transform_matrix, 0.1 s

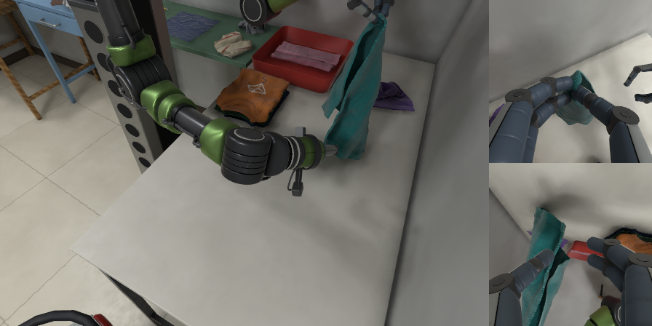R 545 -199 187, 3 77 -64, -95 -18 -26, 40, tips 0 -29 145, 12 28 146, -12 28 146. L 585 3 412, 64 -29 -71, -52 -84 -13, 0, tips 0 10 145, 12 -6 144, -12 -5 147. Base. Camera 604 -670 659, -28 59 -76, 90 43 0
right matrix: 0.316 -0.948 0.034 0.545 -0.617 -0.178 0.767 -0.199 -0.721 -0.263 -0.641 0.187; gripper: 0.040; thumb: 0.000 -0.029 0.145; index: 0.012 0.028 0.146; middle: -0.012 0.028 0.146
left matrix: 0.562 -0.525 0.639 0.585 -0.460 -0.841 -0.286 0.003 0.687 -0.134 -0.714 0.412; gripper: 0.000; thumb: 0.000 0.010 0.145; index: 0.012 -0.006 0.144; middle: -0.012 -0.005 0.147
base: 0.000 0.000 0.000

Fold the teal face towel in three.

right gripper: 0.039; thumb: 0.000 -0.029 0.146; index: 0.012 0.027 0.147; middle: -0.012 0.027 0.146
left matrix: 0.607 -0.503 0.616 0.584 -0.431 -0.859 -0.278 0.002 0.668 -0.097 -0.738 0.412; thumb: 0.000 0.001 0.141; index: 0.012 -0.002 0.143; middle: -0.012 0.005 0.142
